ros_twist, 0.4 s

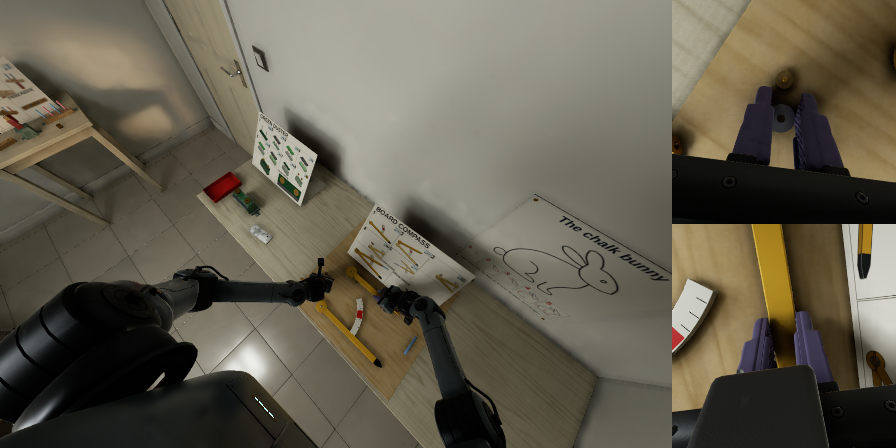R 444 -8 32, 4 42 -91, 100 -9 0, 21. L 362 220 23, 40 15 -91, 35 -94 0, 21. Base. Camera 210 39 1010, 36 28 -89, 61 -79 0

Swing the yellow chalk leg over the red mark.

right_twist: {linear: {x: -0.026, y: 0.008, z: 0.043}, angular: {x: -0.02, y: 0.00, z: 0.20}}
right_gripper: {position: 0.001}
left_twist: {linear: {x: -0.016, y: 0.002, z: 0.042}, angular: {x: 0.00, y: 0.00, z: -0.10}}
left_gripper: {position: 0.017}
cmd_vel: {linear: {x: 0.000, y: 0.000}, angular: {z: 0.000}}
